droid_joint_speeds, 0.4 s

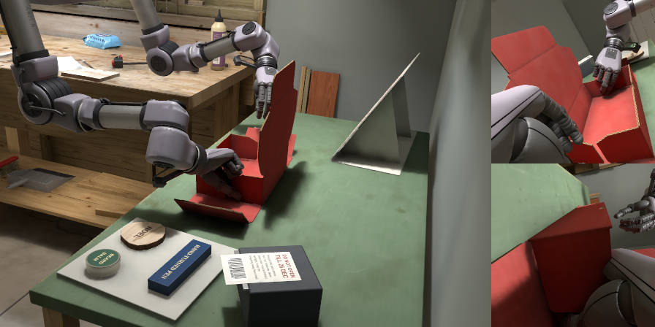R joints 10 1 87 55 -68 -119, 548 -129 21, 66 20 -73, -15 98 13, 0, tips 15 41 124, 21 53 125, 5 52 124, -12 43 56, -28 40 51. L joints 11 12 103 60 -84 -47, 499 173 120, 6 -32 -95, -49 82 -30, 21, tips 15 -29 124, 22 -65 125, 5 -64 125, -11 -40 66, -27 -37 59. Torso joints 694. Base. Camera 876 -1056 515, -29 87 -39, 94 34 5

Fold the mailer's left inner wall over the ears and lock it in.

[0.00, 0.00, 0.00, 0.00, 0.00, 0.00, 1.00, 0.000, 0.000, 0.000, 0.000, 0.000, 0.000, 0.000, 0.000, 0.000, 0.000, 0.000, 0.000, 0.000, 0.000, 0.000, -0.11, 0.25, -0.08, 0.08, 0.40, 0.54, 0.79, 0.000, 0.000, 0.000, 0.000, 0.000, 0.000, 0.000, 0.000, 0.000, 0.000, 0.000, 0.000, 0.000, 0.000, 0.000, 0.000, 0.000, 0.000, 0.000]
